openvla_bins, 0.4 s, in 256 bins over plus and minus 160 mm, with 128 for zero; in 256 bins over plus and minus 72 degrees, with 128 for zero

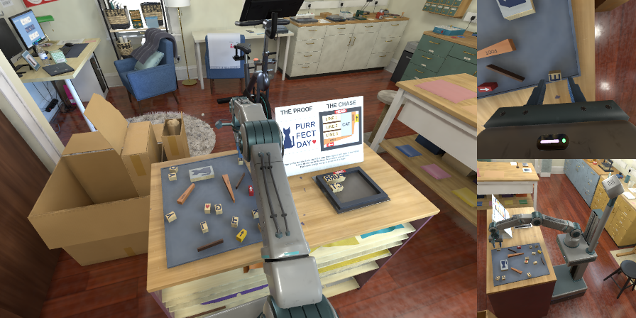R 6 -34 1013, 0 75 66, -13 -65 75, 44. Base. Camera 719, 0 -75 -67

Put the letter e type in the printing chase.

130 150 144 128 127 127 102 128 128 128
